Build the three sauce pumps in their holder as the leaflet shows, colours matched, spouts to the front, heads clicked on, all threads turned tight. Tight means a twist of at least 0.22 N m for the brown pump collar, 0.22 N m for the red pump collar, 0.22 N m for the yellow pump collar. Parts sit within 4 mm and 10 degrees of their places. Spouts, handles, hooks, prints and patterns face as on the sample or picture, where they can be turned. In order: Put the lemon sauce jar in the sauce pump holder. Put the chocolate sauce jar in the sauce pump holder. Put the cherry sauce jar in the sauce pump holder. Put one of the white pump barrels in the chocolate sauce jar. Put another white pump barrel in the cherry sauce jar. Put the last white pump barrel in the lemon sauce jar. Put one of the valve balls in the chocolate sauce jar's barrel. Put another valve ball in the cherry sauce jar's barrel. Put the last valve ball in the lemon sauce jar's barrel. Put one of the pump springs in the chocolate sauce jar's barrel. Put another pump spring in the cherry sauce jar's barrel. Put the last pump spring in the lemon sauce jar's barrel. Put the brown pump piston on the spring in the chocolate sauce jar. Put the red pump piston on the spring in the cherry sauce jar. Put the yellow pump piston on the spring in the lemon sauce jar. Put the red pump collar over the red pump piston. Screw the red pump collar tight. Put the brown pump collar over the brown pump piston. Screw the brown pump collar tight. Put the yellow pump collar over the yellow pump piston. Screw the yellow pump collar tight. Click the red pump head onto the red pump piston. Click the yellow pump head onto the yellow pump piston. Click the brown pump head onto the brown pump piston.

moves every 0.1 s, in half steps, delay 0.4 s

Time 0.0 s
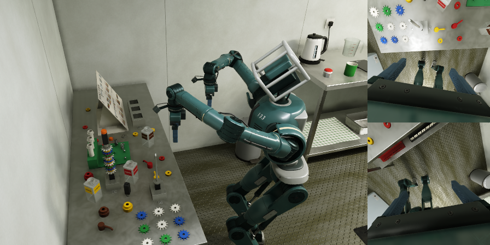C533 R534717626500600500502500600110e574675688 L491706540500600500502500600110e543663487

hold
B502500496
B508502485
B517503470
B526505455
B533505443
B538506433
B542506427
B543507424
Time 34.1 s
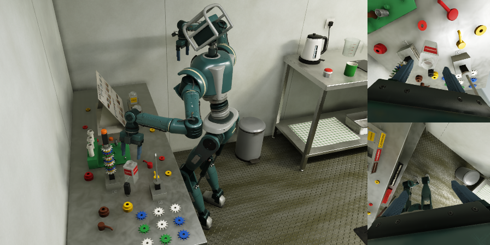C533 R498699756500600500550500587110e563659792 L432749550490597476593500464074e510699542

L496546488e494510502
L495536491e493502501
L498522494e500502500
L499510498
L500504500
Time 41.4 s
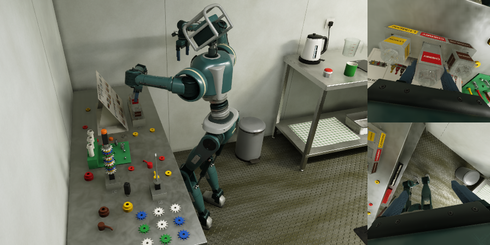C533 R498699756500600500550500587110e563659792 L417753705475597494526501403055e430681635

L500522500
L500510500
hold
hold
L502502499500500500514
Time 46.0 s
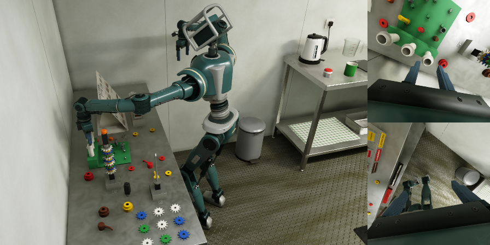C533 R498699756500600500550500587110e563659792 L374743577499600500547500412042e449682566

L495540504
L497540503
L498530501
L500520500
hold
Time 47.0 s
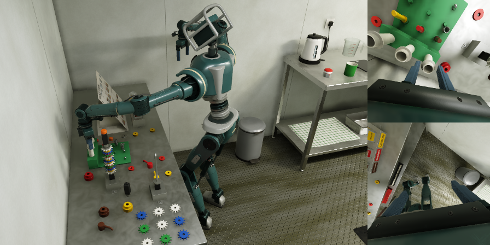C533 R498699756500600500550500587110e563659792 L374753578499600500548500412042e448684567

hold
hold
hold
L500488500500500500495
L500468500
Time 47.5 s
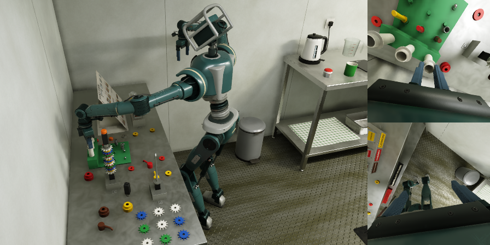C533 R498699756500600500550500587110e563659792 L374753578499600500548500412024e448684567

L500448500
L500438500
L501436502
L503438503
L515450519
L534470542
L553484568
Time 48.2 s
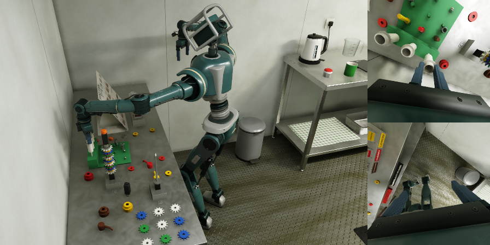C533 R498699756500600500550500587110e563659792 L374744578499600500548500412024e448682567

L565488584
L571488591
L573488593
L572486596
L571486600502500496500e497490505
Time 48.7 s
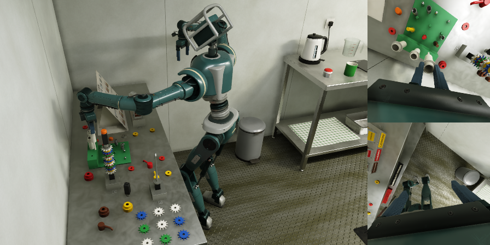C533 R498699756500600500550500587110e563659792 L380733585499600500548500412024e452681563

L566486601e486482514
L560484603502500499500
L556484607
L550484609
L544482608
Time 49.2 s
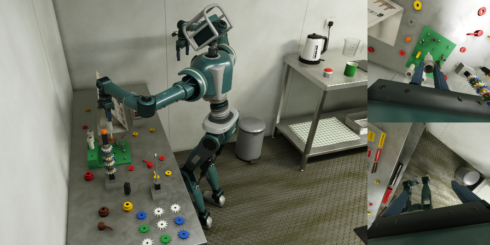C533 R498699756500600500550500587110e563659792 L398729610499600500548500412024e455681560

L539480612e453468566
L535480613e454462576
L529478613
L527478612
L528478614
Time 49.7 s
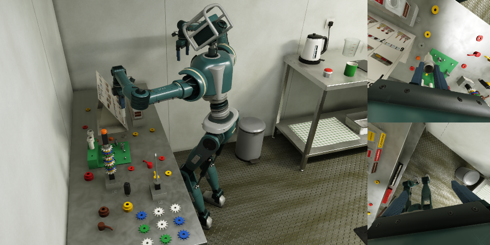C533 R498699756500600500550500587110e563659792 L412725637499600500548500412024e446676570

L526484608
L522492598
L515518570
L509554539e491512536
L504574515e493522516
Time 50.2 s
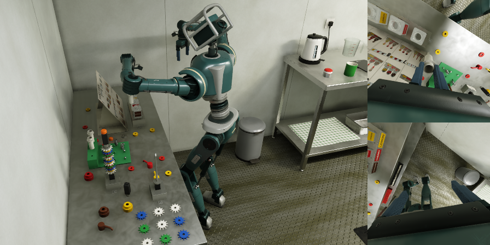C533 R498699756500600500550500587110e563659792 L420719666500600500548500412024e435667592

L500570503e494524505
L500544500
L500522497
hold
L499500498
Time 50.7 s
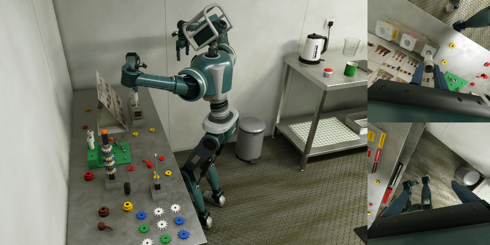C533 R498699756500600500550500587110e563659792 L424727682500600500548500412024e431668607

hold
hold
hold
hold
L500502500
L500506500
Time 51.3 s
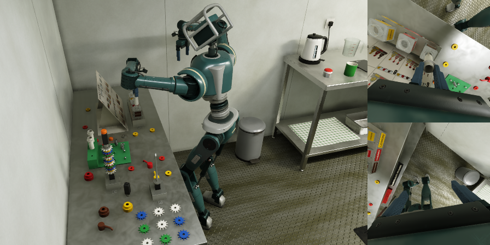C533 R498699756500600500550500587110e563659792 L424733682500600500548500412024e430670607

L500512500
L500512500
L500512500
L500512500
L500512500
L498510501
L498512501
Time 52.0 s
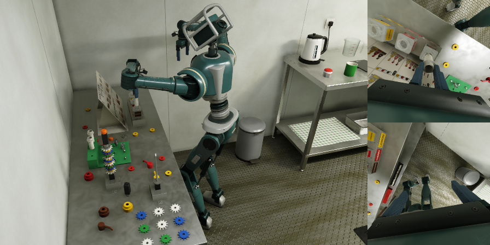C533 R498699756500600500550500587110e563659792 L424736682500600500548500412024e430671607

L500512500
L500512500
L500512500
L500512500
L500512500
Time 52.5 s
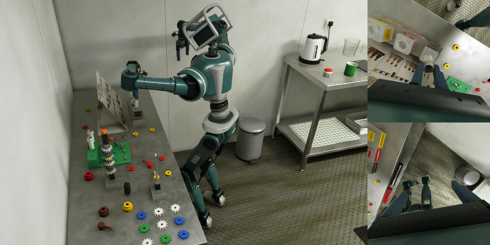C533 R498699756500600500550500587110e563659792 L424739682500600500548500412024e430672607

L500512500
L500512500
L500512500
L500512500
L500512500
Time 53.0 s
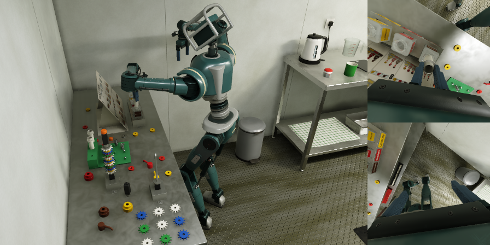C533 R498699756500600500550500587110e563659792 L424742682500600500548500412024e430674608

L500512500
L500512500
L500512500
L500512500
L500512500
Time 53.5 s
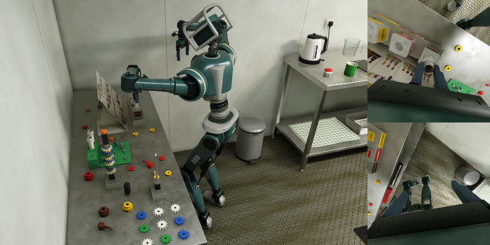C533 R498699756500600500550500587110e563659792 L424745682500600500548500412024e430675608

L500512500
L500512500
L500510500
L500510500
L500512500
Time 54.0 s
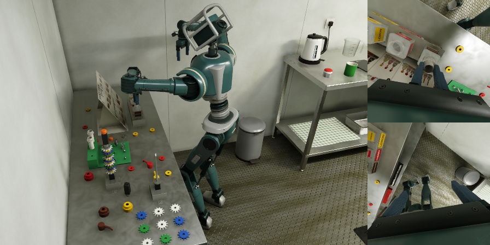C533 R498699756500600500550500587110e563659792 L424748682500600500548500412024e429677608

L500514500
L500512500
hold
hold
L500500500
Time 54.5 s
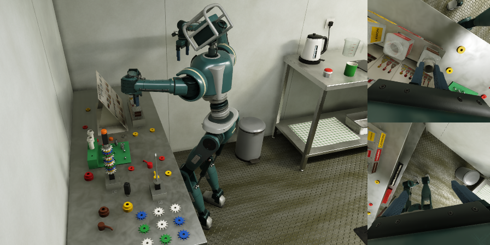C533 R498699756500600500550500587110e563659792 L424751682500600500548500412024e429678609

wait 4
L500500500500500500515
hold
hold
hold
L499492498
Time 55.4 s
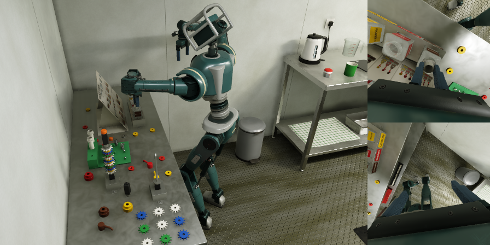C533 R498699756500600500550500587110e563659792 L424752682500600500548500412025e429679609

L499474496
L492458483
L477452462
L461460439500500500504
L450478419
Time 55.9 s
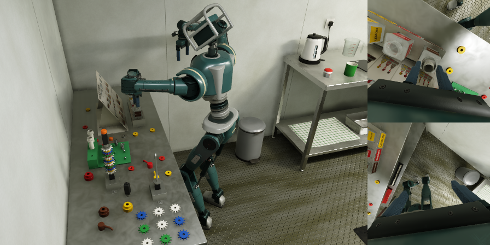C533 R498699756500600500550500587110e563659792 L424751682500600500548500412039e429679609

L444492406
L442500403
L442500403e527504435
L440500404e527500442
L440498404
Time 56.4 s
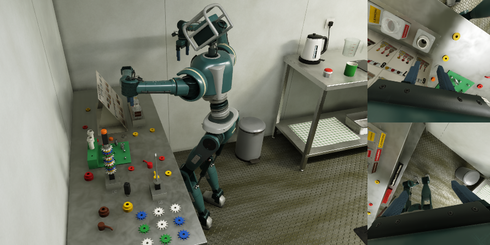C533 R498699756500600500550500587110e563659792 L415742668500600501547501412043e432676597

L443500404
L442500403
L442500403
L440500404
L442500406
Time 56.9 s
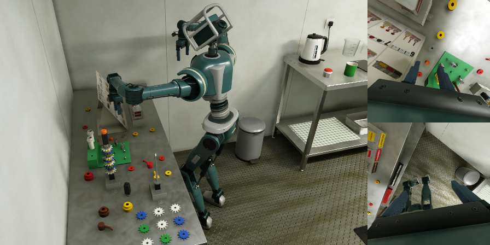C533 R498699756500600500550500587110e563659792 L400741643500600501547501412043e439677580

L442498406498502501500
L442498403
L443500407
L447502412e495494509
L455504428e489496514
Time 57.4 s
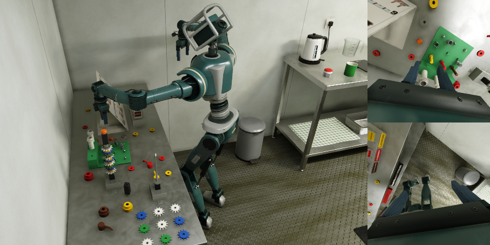C533 R498699756500600500550500587110e563659792 L383741615500600501547501412043e445680571

L468506451
L484512474
L494508489
hold
hold
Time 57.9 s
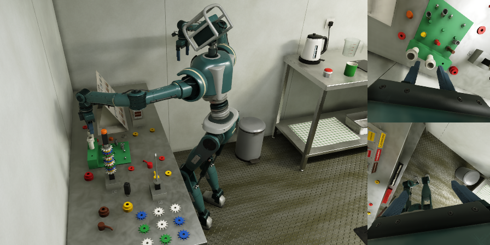C533 R498699756500600500550500587110e563659792 L371742596500600501547501412043e443680573

hold
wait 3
L498514501
L498530501
L500540500
L500540500
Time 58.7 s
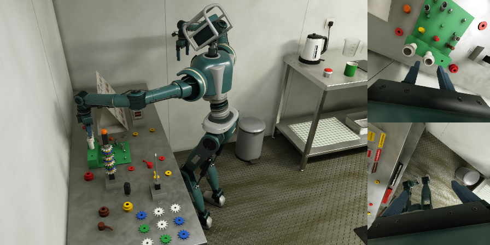C533 R498699756500600500550500587110e563659792 L370743593500600500547500412043e443681574

L502532499
L500520500
hold
hold
L500500500
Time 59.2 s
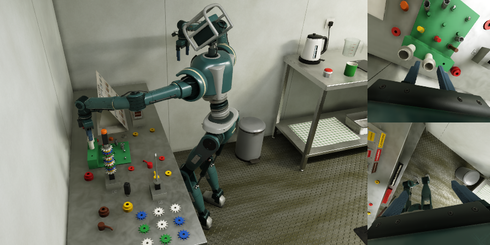C533 R498699756500600500550500587110e563659792 L370751594500600500547500412043e442683574

L500500500500500500478
hold
hold
hold
hold
hold
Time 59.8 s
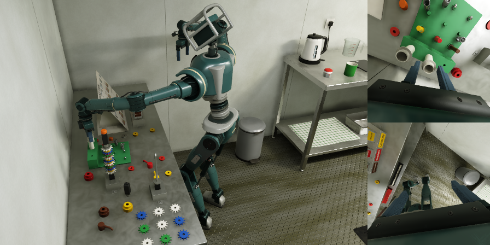C533 R498699756500600500550500587110e563659792 L370753594500600500547500412040e442684575

L500490500500500500495
L500470500
L500450500
L500440500
L500432500
L501428502
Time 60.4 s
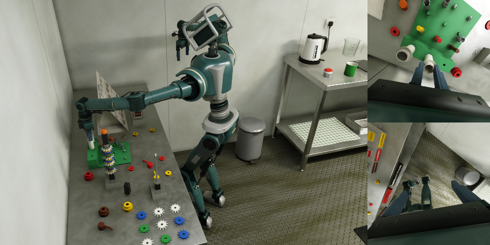C533 R498699756500600500550500587110e563659792 L370751594500600500547500412024e442684575

L510432512
L522448531
L538464554
L552474577
L562478589e510488490
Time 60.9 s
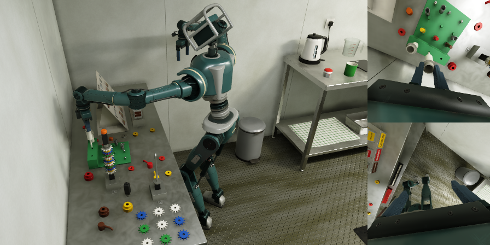C533 R498699756500600500550500587110e563659792 L370735594499600500547501412024e443679573

L565480594
L565478594
L564480595
L561480597
L558480600
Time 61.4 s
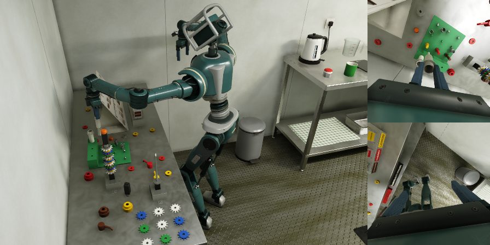C533 R498699756500600500550500587110e563659792 L382726611499600500547500412024e446677570

L553482601e477478539
L550484603e473474550
L543484604502500499500e471474560
L540484607e470478568
L537486609e470476581
